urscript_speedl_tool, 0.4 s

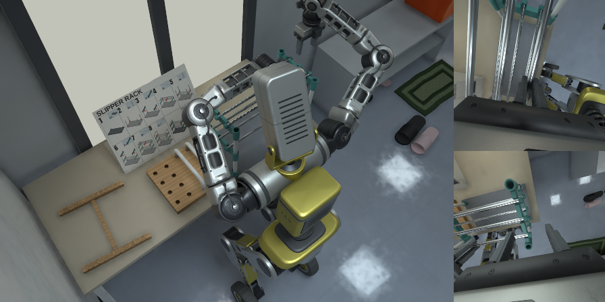R 296 1164 1191, 0 100 0, 79 0 61, 64. L 158 1256 1017, 16 98 12, 61 0 -79, 11. Base. Camera 1573, 0 85 53, 100 0 0

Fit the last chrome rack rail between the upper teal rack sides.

speedl(in_tool([0.000, 0.000, 0.000, 0.00, 0.00, 0.00]), a=5) # right
rq_move(108) # right
speedl(in_tool([-0.002, 0.001, 0.012, 0.00, 0.00, 0.00]), a=5) # left
rq_move(255) # left
set_base([0.000, 0.000, 0.000])
